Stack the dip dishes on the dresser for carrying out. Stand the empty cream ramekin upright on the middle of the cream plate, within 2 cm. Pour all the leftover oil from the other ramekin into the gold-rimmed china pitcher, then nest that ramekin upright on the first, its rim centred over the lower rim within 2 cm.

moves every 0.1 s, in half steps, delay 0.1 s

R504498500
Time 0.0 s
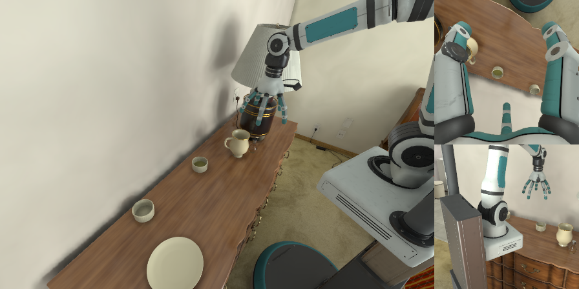C538 R553594424500600500413500450158t500410647i585472647m553573647r447573647l415472647e631493370

R503502498
R503510498e500512500
R502520499e500524500
R503530501e500534500
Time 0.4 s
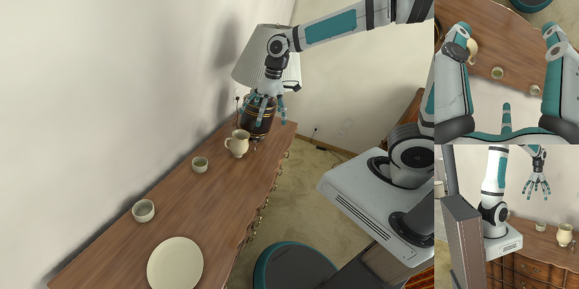C538 R553596424500600500413500450158t500410647i585472647m553573647r447573647l415472647e630494371

R503540501e498538501
R504548500e497542502
R503546498e498542501
R503542498e500542500
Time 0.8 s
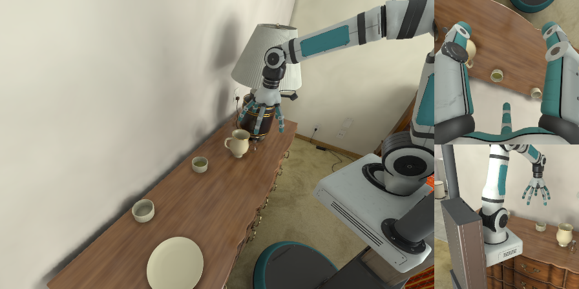C538 R553606424500600500413500450158t500410647i585472647m553573647r447573647l415472647e630502371

R504542500e500542500
R503542501e500542500
R503538501e500542500
R502536499e500542500
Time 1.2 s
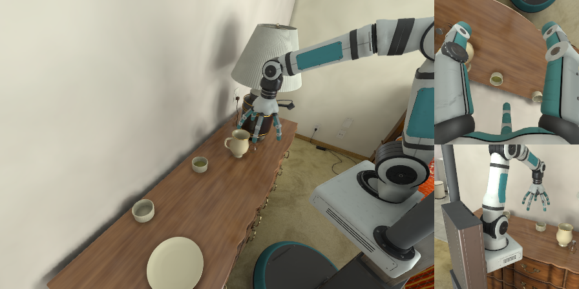C538 R553615424500600500413500450158t500410647i585472647m553573647r447573647l415472647e630511371

R503538498e500542500
R503542498e500542500
R503542501e500542500
R503540501e500542500
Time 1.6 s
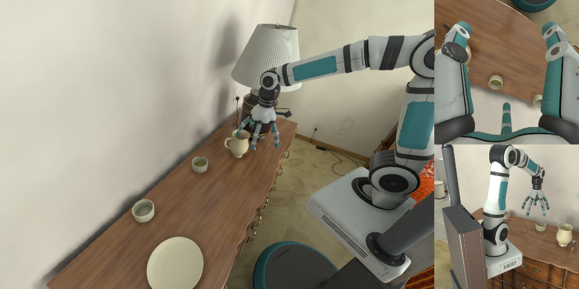C538 R553624424500600500413500450158t500410647i585472647m553573647r447573647l415472647e630520371

R504538500e500542500
R503536498e502542499
R502540499e500542500
R502540499e500542500
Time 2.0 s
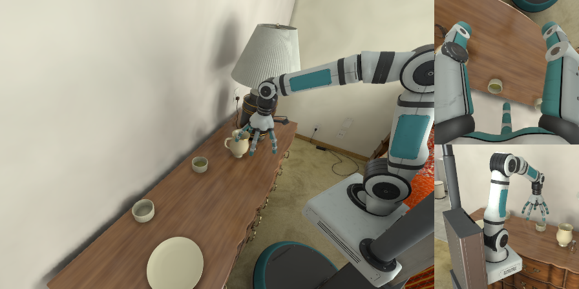C538 R553633424500600500413500450158t500410647i585472647m553573647r447573647l415472647e630529371

R503538501e500542500
R504536500e502542499
R504532500e503542498
R503522498e503532498
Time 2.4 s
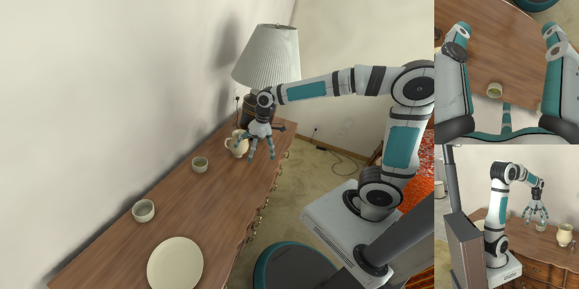C538 R553642424500600500413500450158t500410647i585472647m553573647r447573647l415472647e630539371

R502510499e502516499
hold
hold
R484504489500496500500t500502500i498501500m499498500r501498500l502501500
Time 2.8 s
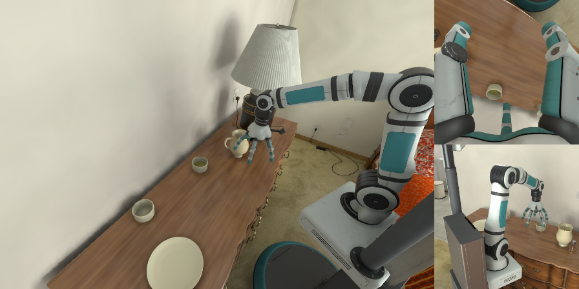C538 R553644424500600500413500450158t500410647i585472647m553573647r447573647l415472647e631543370

R461508479501492502500t500505500i495502500m497496500r503496500l505502500
R435512467501492502500t500509500i492503500m495493500r505493500l508503500
R418516459502496503500t500510500i491503500m494492500r506492500l509503500
R409520455503502508500t500510500i490503500m494491500r506491500l510503500
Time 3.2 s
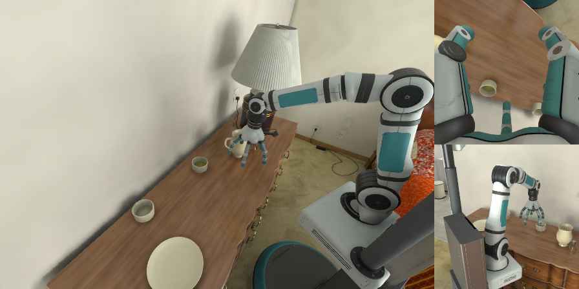C538 R542646419500600500416500446150t500417647i579475647m549567647r451567647l421475647e626544372

R405520453502508511500t500507500i490503500m494491500r506491500l510503500
R405518453502514511500t500506500i491503500m498497500r502497500l509503500
R405518453502518511500t500505500i496501500m498497500r502497500l504501500
R404518451501520513500t500501500i499500500m499499500r501499500l501500500
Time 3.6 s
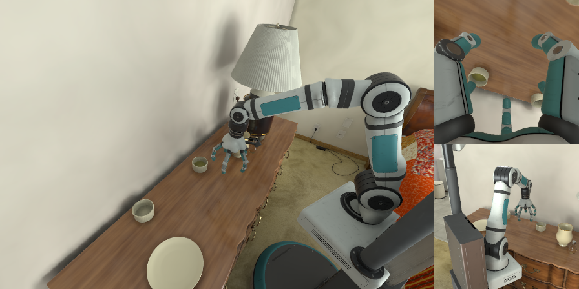C538 R521651409494600503412496453130t500427647i567478647m543559647r457559647l433478647e614548373

R404520451500520514500t500503500i489503500m492489500r508489500l511503500
R407520452498520513500t500497500i500500499m500500499r500500499l500500499
R405518453497520514500t500501500i500500499m499500500r501500500l500500499
R405518453497522514500t500502500i504499500l496499500
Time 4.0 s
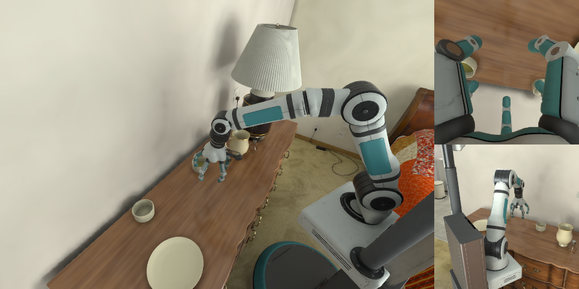C538 R499656399486599504406489467121t500428647i563479647m540554647r460554647l437479647e601555372

R405518453497524514500
R405518453495524515500
R405518453492522514500
R405520453492522514500
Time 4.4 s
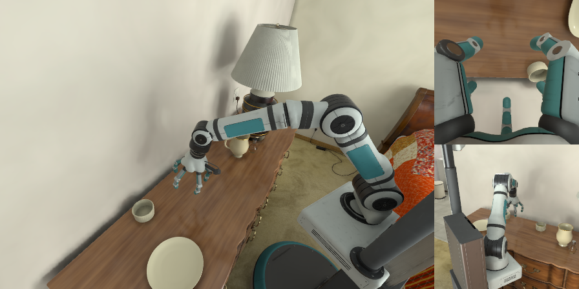C538 R478660389478597504404479484123t500431647i566479647m540556647r460556647l434479647e589564369

R405522453492524514500
R408526454494522513500
R410534457493518511500
R419544461494512509500
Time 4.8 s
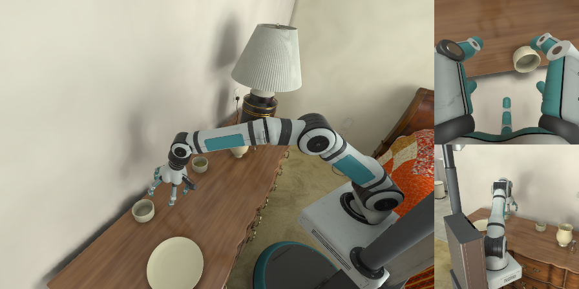C538 R456666378471596503404471501123t500431647i566479647m540556647r460556647l434479647e575579366

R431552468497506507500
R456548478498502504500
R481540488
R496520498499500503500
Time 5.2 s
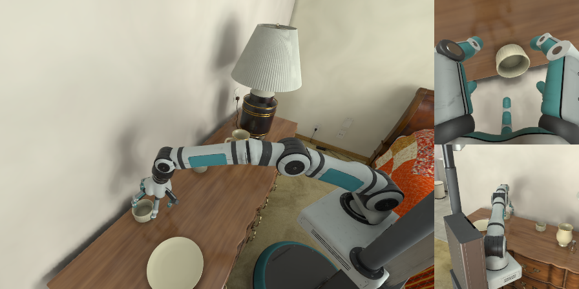C538 R443677372468595502405468506123t500431647i566479647m540556647r460556647l434479647e565600364

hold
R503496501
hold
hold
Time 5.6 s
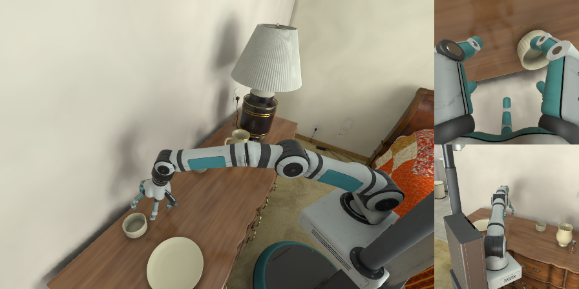C538 R443679372467595502406467506123t500431647i566479647m540556647r460556647l434479647e564602364

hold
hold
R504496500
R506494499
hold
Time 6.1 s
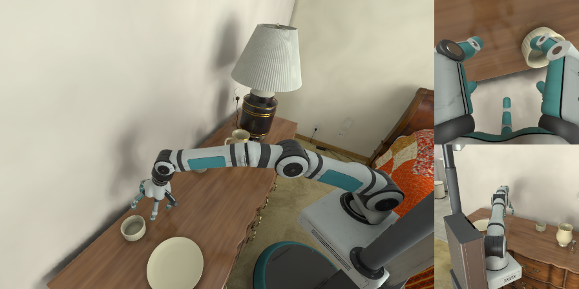C538 R443679372467595502406467506123t500431647i566479647m540556647r460556647l434479647e564602364

hold
hold
R501494478501498502500
R498488454500494504500
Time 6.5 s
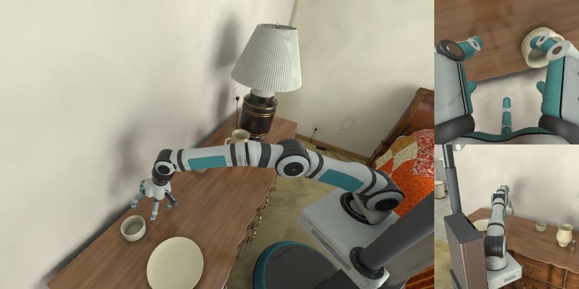C538 R443678372467595502406467506123t500431647i566479647m540556647r460556647l434479647e564601364

R494486430500490507500
R493488420500488507500
R494500433500490504500
R497514457499494503500
